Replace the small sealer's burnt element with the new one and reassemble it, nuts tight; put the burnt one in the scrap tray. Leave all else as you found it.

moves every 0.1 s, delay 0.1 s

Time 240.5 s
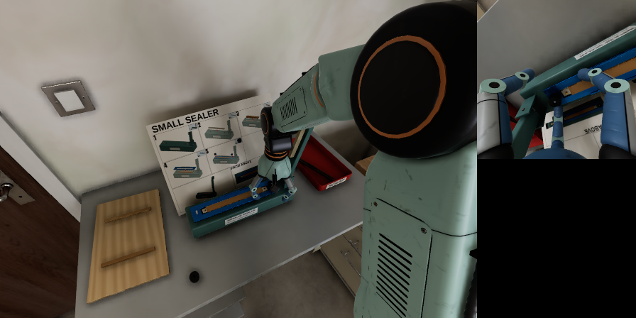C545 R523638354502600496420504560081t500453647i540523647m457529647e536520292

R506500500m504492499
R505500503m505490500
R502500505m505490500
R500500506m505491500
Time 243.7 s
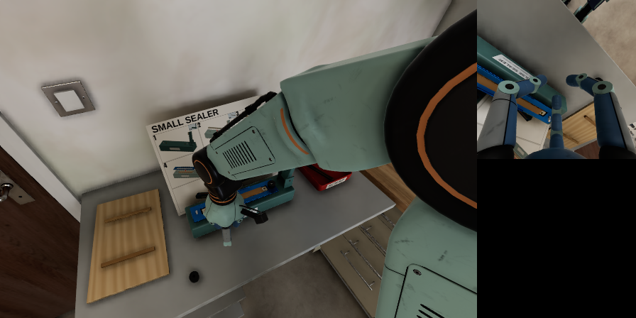C545 R489635321502600499419501441036t500474647i523513646m478513646e531514275

R483504483499482501500
R483504483500482501500
R484504483500483501500
R484504482500483501500
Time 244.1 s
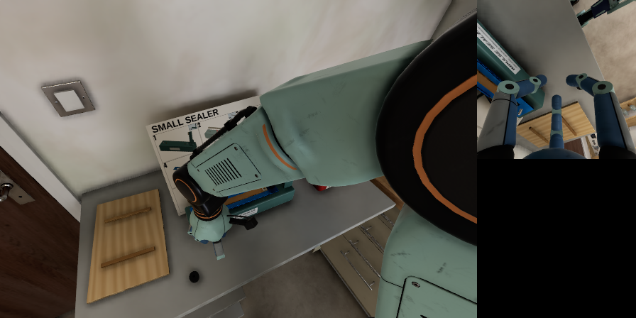C545 R482637314501600500438501421036t500474647i523513646m478513646e529514274

R483504482500483501500
R483504483500483500500
R483504483499483500500
R484504484499483501500
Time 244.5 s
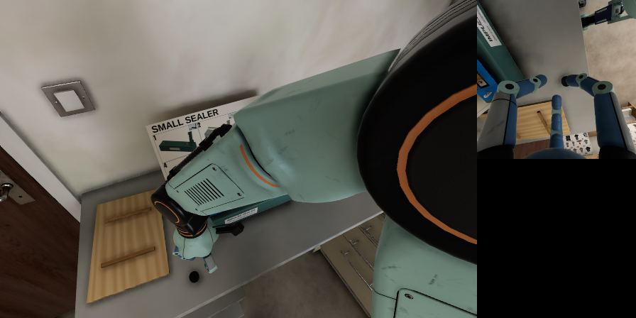C545 R474639306501600500461501408036t500474647i523513646m478513646e526514274

R485504485500484501500
R490507489500489501500
R495509494500495501500
R498507498
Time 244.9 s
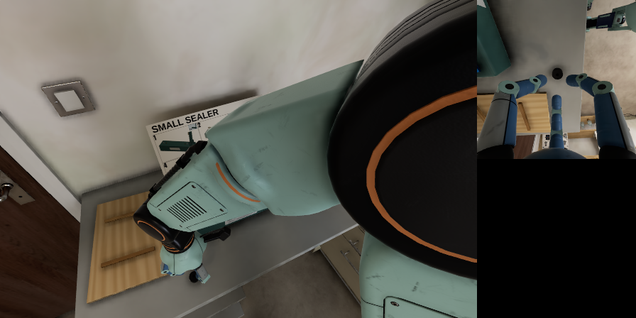C545 R469641301500600500480500402036t500474647i523513646m478513646e522515274

R499504499499499500500
hold
R500501500
hold
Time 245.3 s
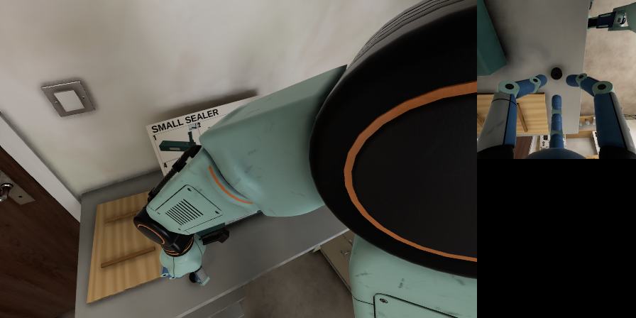C545 R469643300500600500481500402036t500474647i523513646m478513646e520516274

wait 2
R500507500t500503499i498498499m502499499
R500514500t500506498i493496498m506496498
R499519501t500502500i498499500m501499500
R499521500t500498501i501501501m498501501
